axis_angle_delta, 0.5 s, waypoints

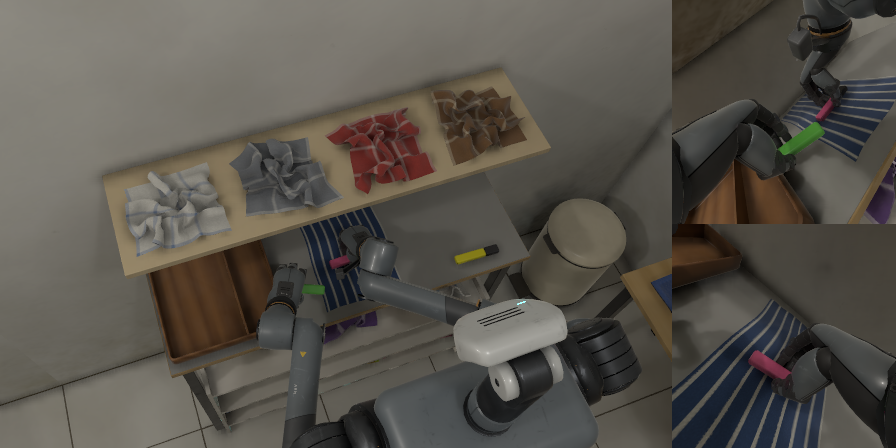R 581 -26 18, -1 1 -100, 100 1 -1, 19, tips 17 29 123, 25 64 125, 6 66 124, -14 66 121. L 522 131 73, 28 -15 -95, -86 40 -32, 19, tips 17 -30 123, 25 -65 124, 6 -65 124, -14 -64 121. Base. Camera -73 291 1501, 44 -19 -88, -34 -94 3

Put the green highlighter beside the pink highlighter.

right position: 0.0 0.0 0.0; gripper: 2.6; thumb: 0.0 -0.3 0.0; index: 0.0 0.3 0.0; middle: 0.0 0.3 0.0; ring: 0.0 0.3 0.0
left position: 0.0 0.0 0.0; gripper: 0.4; thumb: 0.0 -0.9 -0.2; index: 0.0 0.6 -0.2; middle: 0.0 0.3 -0.1; ring: 0.0 0.3 -0.1
base: 0.0 0.0 0.0
